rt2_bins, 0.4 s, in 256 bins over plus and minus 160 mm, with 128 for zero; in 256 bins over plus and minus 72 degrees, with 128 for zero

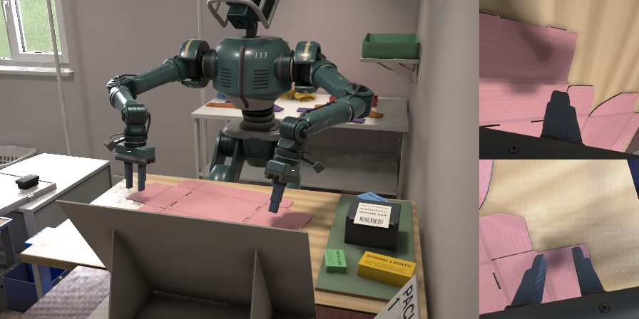R 587 -197 51, 12 -3 -99, -20 -98 0, 34. L 637 230 56, 33 -17 -93, 92 -18 36, 0. Base. Camera 1736 482 594, -90 -28 -34, -29 96 -2

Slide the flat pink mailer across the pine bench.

0 138 125 99 128 128 128 177 165 142 101 131 129 129 255 128 128 128
